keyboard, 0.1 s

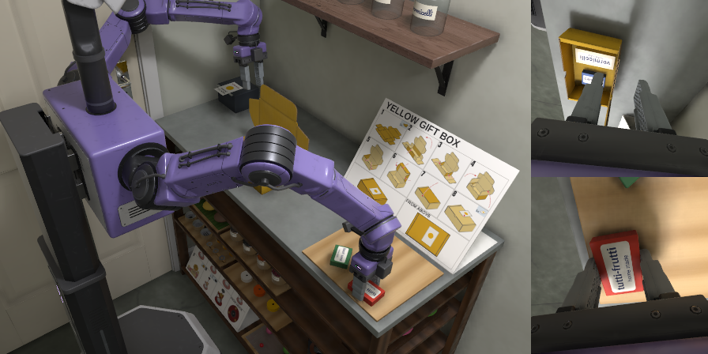R 246 956 783, 0 100 0, 74 0 67, 49. L -35 758 1429, 9 97 -21, 80 6 60, 40. Base. Camera 980, 0 62 78, 100 -1 0

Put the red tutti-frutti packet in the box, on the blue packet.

R> r11 x3
